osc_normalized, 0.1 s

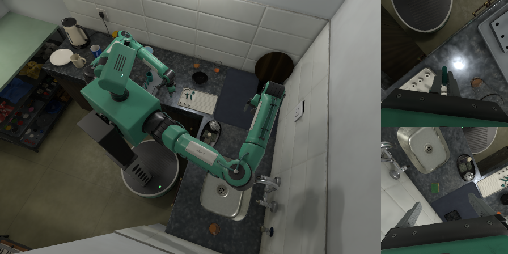R 428 -547 1363, 0 0 -100, 0 100 0, 110. L 459 78 949, 0 0 -100, 46 89 0, 12. Base. Camera -169 -551 2223, 35 23 -91, 62 -79 4

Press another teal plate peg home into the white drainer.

[0.000, 0.000, 0.000, 0.000, 0.000, 0.000, -1.00, 0.054, -0.144, 0.001, 0.000, 0.000, 0.000, 1.00, 0.000, 0.000, 0.000]
